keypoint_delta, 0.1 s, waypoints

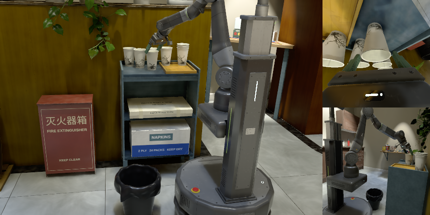R -48 335 1972, -43 81 39, -68 0 -74, 95. Base. Camera 1229, 1 35 94, 100 -3 0

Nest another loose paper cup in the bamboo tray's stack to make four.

R500499500489500489511500512 B500500500
